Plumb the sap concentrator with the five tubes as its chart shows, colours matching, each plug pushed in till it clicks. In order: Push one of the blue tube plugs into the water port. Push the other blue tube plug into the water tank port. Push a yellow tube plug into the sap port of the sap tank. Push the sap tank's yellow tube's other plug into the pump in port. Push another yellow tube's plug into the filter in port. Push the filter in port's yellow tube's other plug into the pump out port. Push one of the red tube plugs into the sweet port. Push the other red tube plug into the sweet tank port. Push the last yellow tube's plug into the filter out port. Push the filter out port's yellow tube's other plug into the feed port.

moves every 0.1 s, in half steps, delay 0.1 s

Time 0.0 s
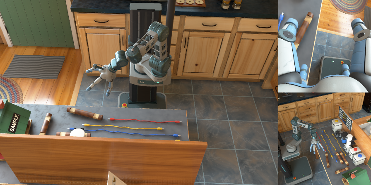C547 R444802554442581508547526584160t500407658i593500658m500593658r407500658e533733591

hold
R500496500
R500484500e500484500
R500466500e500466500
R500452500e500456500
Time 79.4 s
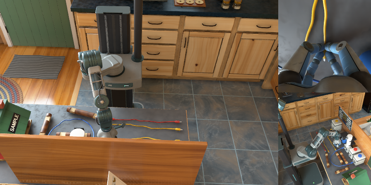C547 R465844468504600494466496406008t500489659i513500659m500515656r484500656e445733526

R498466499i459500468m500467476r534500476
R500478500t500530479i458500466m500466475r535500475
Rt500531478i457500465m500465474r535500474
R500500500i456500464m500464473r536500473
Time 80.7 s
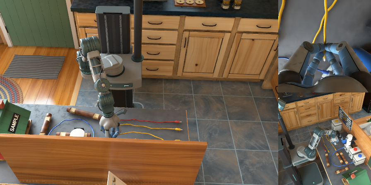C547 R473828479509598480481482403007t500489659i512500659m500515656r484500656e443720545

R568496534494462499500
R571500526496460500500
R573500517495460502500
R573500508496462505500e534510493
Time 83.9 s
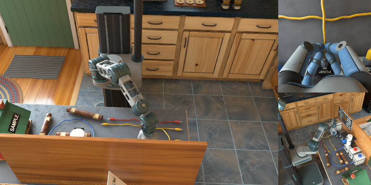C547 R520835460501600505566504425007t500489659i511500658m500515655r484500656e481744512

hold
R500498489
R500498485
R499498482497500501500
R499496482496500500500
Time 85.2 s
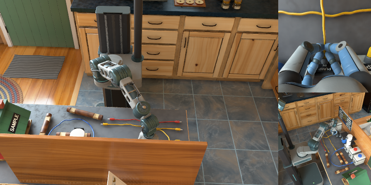C547 R520835458499600506567505426007t500489659i511500658m500515656r484500656e483746510

R500496485
R500498491
R500500496
R501500498e493504506
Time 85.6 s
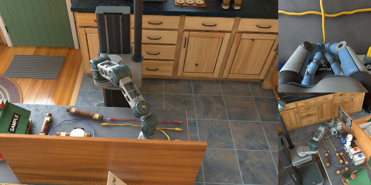C547 R520835458500600505567503425007t500489659i511500658m500515656r484500656e482745511

Re493504506
hold
hold
R499500497t500529478i460500466m500466473r535500473
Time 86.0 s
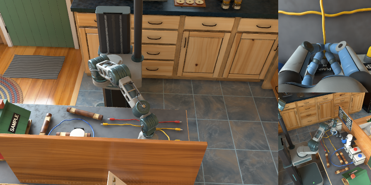C547 R520835458500600504566503425007t500489659i511500658m500515656r484500656e481746511

R498500499t500513490i479500484m500481488r519500488
Rt500493497i504500496m500502499r498500499
Rt500486500i514500500m500510502r490500502
Rt500484501i517500501m500511502r489500502
Rt500491501i511500502m500511502r489500502
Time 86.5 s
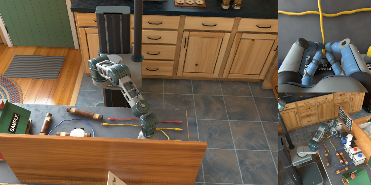C547 R520835458500600504566502425030t500475657i524500657m500524657r476500657e481745511

Rt500498500m500505501r496500501
R500492504t500495501i506500501m500505501r493500501
R500476509m500503500r493500500
R496458524498504499500i504500500r496500500
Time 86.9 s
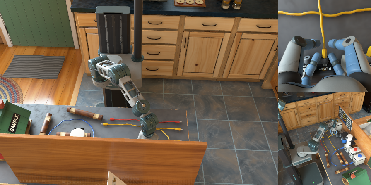C547 R520833459500600504566502425040t500470658i529500658m500529658r470500658e481744512

R490446544496512498500t500499500
R481450559495520496500r501500500
R474468565493530495500
R465484566492536492500r501500500
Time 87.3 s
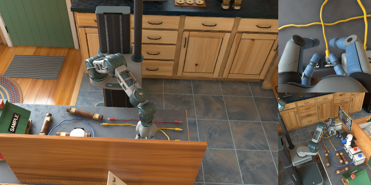C547 R516824470503600499555497416042t500470658i530500657m500530657r469500657e473732523

R460490561492538492500
R452490551492538492500
R445494542493538495500
R436498531495538496500
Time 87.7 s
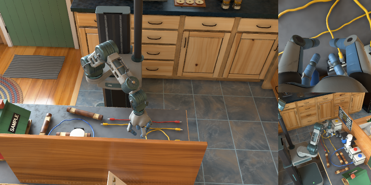C547 R507822481507599491529489405042t500470658i530500657m500530657r469500657e462723536

R431500523496538494500
R426502516496538494500
R422504510496538494500
R421504507496538494500
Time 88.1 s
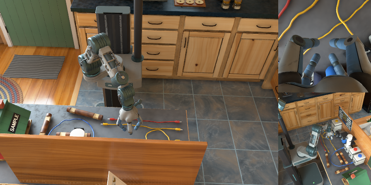C547 R489823484508598485497485401042t500470658i530500657m500530657r469500657e452719543

R419504506495538496500
R418504508497538497500e456496531
R419504506498538495500
R419504506496538494500
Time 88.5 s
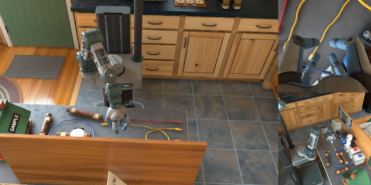C547 R474824486507598481473483405042t500470658i530500657m500530657r469500657e442717550

R421506507495538496500
R421506507495538496500
R421504507496538494500
R421504507496538494500
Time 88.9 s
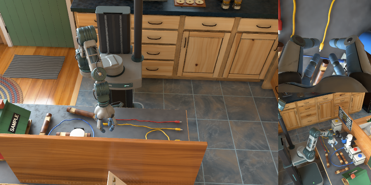C547 R457825487505597476447482417042t500470658i530500657m500530657r469500657e435716555

R425504507495536496500
R436504507497530497500
R454504506499522497500
R473502501498512499500
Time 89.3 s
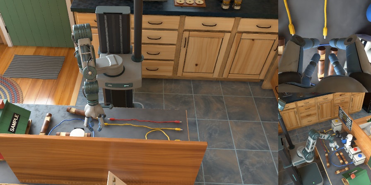C547 R443826488502596473429482432042t500470658i530500657m500530657r469500657e430715558

R489500500500506500500
hold
hold
hold
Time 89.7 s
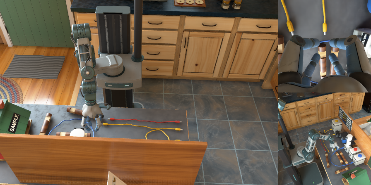C547 R442826488501596473427482434042t500470658i530500657m500530657r469500657e430715559

R509506495504500500500t500503499i496500499m500496499r504500499
R519516491511500500500t500510496i486500495m500486495r514500495
R532530481517500501500t500504498i494500498m500494498r506500498
R543538477523500501500t500509496i486500494m500486494r514500494
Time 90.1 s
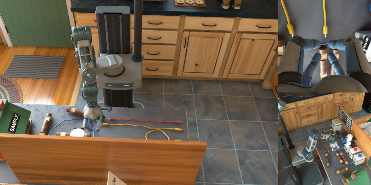C547 R446829486501598479427487433026t500476655i522500655m500521655r478500655e432717552

R548542475528498501500t500499501i500500501m500500501r500500501
R546546474526500500500t500504499i493500498m500493498r507500498
R535548480520500500500t500494503i510500504m500510504r490500504
R524548489513500501500i510500504m500510504r491500504
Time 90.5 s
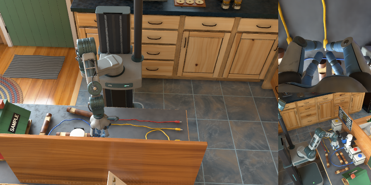C547 R455839482501600498428499431021t500478655i518500654m500518654r482500654e440725535

R512540497e512532472
R505532498t500498501e505520489
R500516500
R500506500
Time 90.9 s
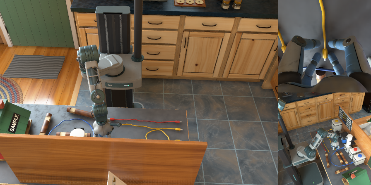C547 R456845481500600500428500431035t500473657i527500658m500527658r473500658e442730531

hold
Rt500505500i495500500m500495500r505500500
hold
Rt500505500i495500500m500495500r505500500
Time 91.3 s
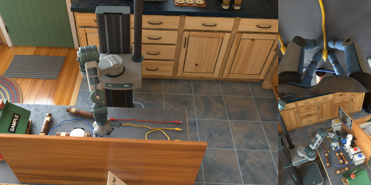C547 R456845481500600500428500431029t500476657i524500658m500524658r476500658e442730531

Rt500505500i495500500m500495500r505500500
Rt500505500i495500500m500494500r505500500
Rt500505500i495500500m500499500r500500499
Rt500505500i495500500m500500499r500500499
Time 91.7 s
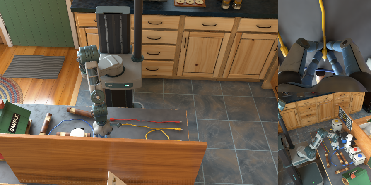C547 R456845481500600500428500431020t500482658i519500658m500521659r479500658e441730531

Rt500505500i495500500
Rt500505500i495500500
Rt500506500i494500500
R500500500t500506499i493500499
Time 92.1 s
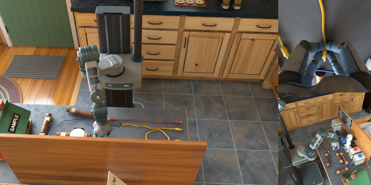C547 R457845481500600500428500431017t500486659i515500659m500522658r478500658e442730531

Rt500502499i492500499
Ri491500498
Rt500510495i486500493m500490496r510500496
Rt500522487i470500479m500473485r526500485
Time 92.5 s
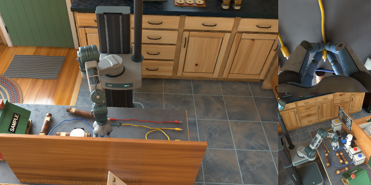C547 R457845481501600499428500431015t500487659i513500660m500521657r480500657e442729531

Rt500531479i458500464m500461472r539500472
R499500502t500529480i459500466m500467476r534500476
R500490500t500529480
R500476500t500530479i459500465m500467475r534500475
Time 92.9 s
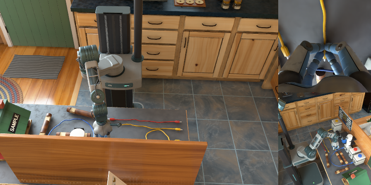C547 R457844481500600500428500431008t500488658i512500659m500515655r484500655e441729531

R500466500i458500464m500466474r535500474
R500468500t500531478i458500463m500465473r535500473
R500480500i457500462r536500472
Rt500532477i456500461m500464471r537500471
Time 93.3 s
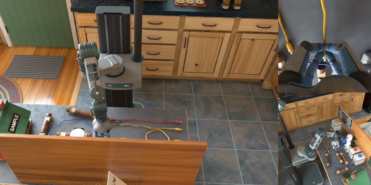C547 R457838481500600500428500431008t500488658i512500659m500515655r484500655e441726534

hold
hold
R500494500496498498500
R502486501490494498500
R505476504483488495500
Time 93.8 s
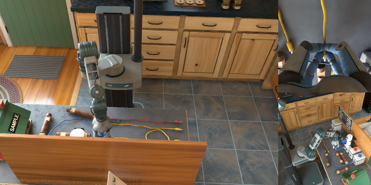C547 R457837481501600497429498430008t500488658i511500659m500515655r484500655e440725536

R508468506476484494500
R510464507476478496500
R515464506479472498500
R519468506485466500500
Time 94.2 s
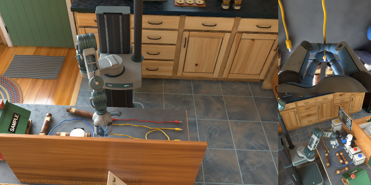C547 R459830482506598481441488420008t500488658i511500659m500515655r484500655e437719547

R519472506490464502500
R521472507493464506500
R521474507493464506500
R522474505493464506500
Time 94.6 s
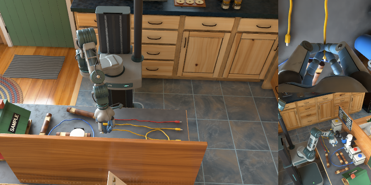C547 R463824483509597476464481409008t500488658i511500659m500515655r484500655e437717552

R520474504495464507500
R521474502495464507500
R522474499496462505500
R521476496498462506500
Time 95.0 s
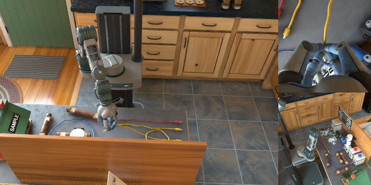C547 R468819484511596475491476403008t500488658i511500658m500515655r484500655e437715555

R520476493499464508500
R521478492499464508500
R523478488499464508500
R520480485500464509500
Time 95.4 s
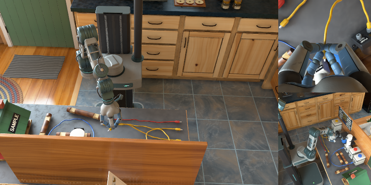C547 R472814482512597477518475405008t500488658i510500658m500515655r484500655e438714554

R521480483500464509500
R521480483500464509500
R523480482502464510500
R521482481502464510500
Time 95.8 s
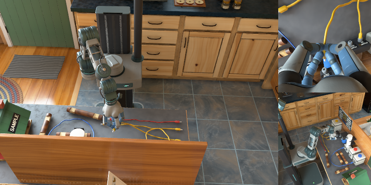C547 R477809479511598481544478413008t500488658i510500658m500515655r484500655e441715550

R520486478504466511500i458500462
R515494476510472511500
R512500472519480511500
R507510473524490510500e528536436
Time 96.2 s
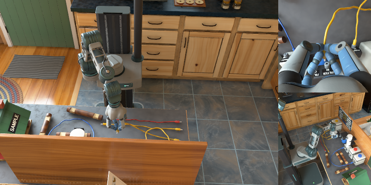C547 R480808474507599491563489423008t500488658i510500658m500515655r484500655e446718541

R502512475522496510500e527536438
R499512482518498508500
R501510487513500506500
R501506494507500503500
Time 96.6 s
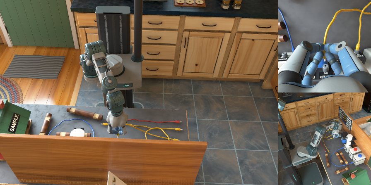C547 R480810470501600506565504424008t500488658i510500658m500515655r484500655e451724530

hold
hold
hold
R502498490
R502498481
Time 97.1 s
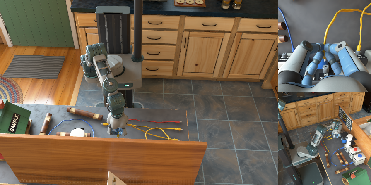C547 R480810470500600506565504424008t500488658i510500658m500515655r484500655e452725528

R501500477
R501500477
R500504480
R500506485
